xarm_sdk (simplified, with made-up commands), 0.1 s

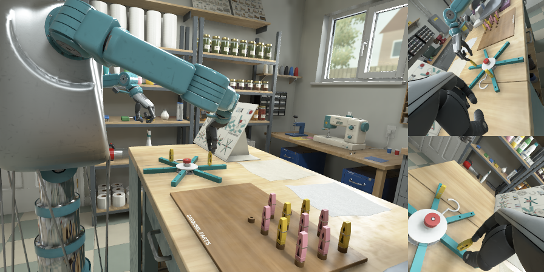R 511 -157 90, 0 -3 -100, 38 93 -2, 12, tips 15 27 124, 15 66 125, 6 43 74. L 376 164 154, 0 0 -100, -50 87 0, 6, tips 17 -31 107, 18 -62 108, 6 -44 74. Base. Camera -95 -855 316, 62 76 -19, 78 -62 5
right.set_servo_cartesian([510.9, -156.5, 90.1, -178.6, 0.3, 157.8])
right.set_gripper_position(108)
right.move_thumb(15.3, 27.3, 124.2)
right.move_index(15.1, 65.7, 125.2)
right.move_middle(5.9, 43.3, 73.7)
left.set_servo_cartesian([376.4, 163.9, 153.6, 179.9, -0.2, -150.0])
left.set_gripper_position(57)
left.move_thumb(17.1, -31.5, 106.7)
left.move_index(18.0, -62.3, 107.7)
left.move_middle(6.4, -43.5, 73.7)
base.move(0.0, 0.0, 0.0)

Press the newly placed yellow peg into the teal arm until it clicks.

right.set_servo_cartesian([509.7, -157.7, 79.1, -178.2, 0.2, 157.8])
right.set_gripper_position(115)
right.move_thumb(15.4, 27.0, 124.2)
right.move_index(14.9, 65.8, 125.5)
right.move_middle(5.8, 43.5, 74.0)
left.set_servo_cartesian([377.1, 163.6, 153.2, 179.8, -0.2, -150.0])
left.set_gripper_position(61)
left.move_thumb(17.1, -31.4, 106.7)
left.move_index(18.0, -62.2, 107.7)
left.move_middle(6.4, -43.6, 73.9)
base.move(-0.1, -0.2, 0.0)
